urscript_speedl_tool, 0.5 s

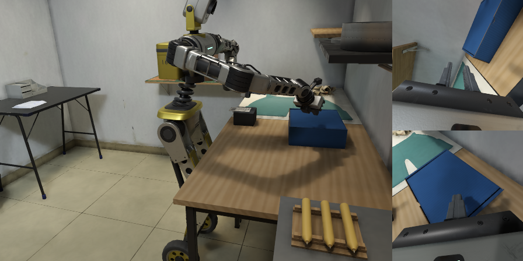R 512 399 1279, 56 64 53, 69 0 -73, 0. L 355 366 1611, 91 12 -39, -17 98 -11, 27. Base. Camera 1307, -1 34 94, 100 4 0

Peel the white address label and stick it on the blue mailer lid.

speedl(in_tool([0.000, 0.000, 0.000, 0.00, 0.00, 0.00]), a=5) # right
rq_move(255) # right
speedl(in_tool([0.025, 0.051, -0.222, 0.12, 0.12, 0.17]), a=5) # left
rq_move(192) # left
set_base([0.000, 0.000, 0.000])
